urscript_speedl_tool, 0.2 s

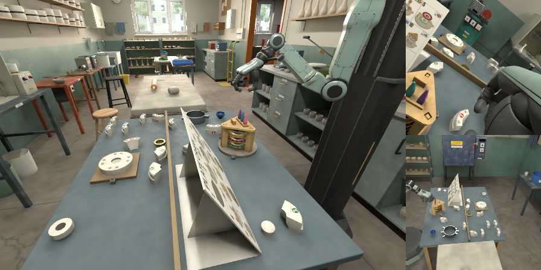R 208 257 919, -6 100 -2, -99 -6 -14, 18, tips 22 31 129, 23 82 131, 8 53 89, -13 49 80. Base. Camera 501, 0 48 88, 100 1 0

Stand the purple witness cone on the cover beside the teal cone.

speedl(in_tool([-0.080, -0.039, -0.041, 0.00, 0.00, 0.00]), a=5)
rq_move(215)
set_thumb([0.000, 0.000, 0.000])
set_index([0.000, 0.000, 0.000])
set_middle([0.000, 0.000, 0.000])
set_ring([0.000, 0.000, 0.000])
set_base([0.000, 0.000, 0.00])
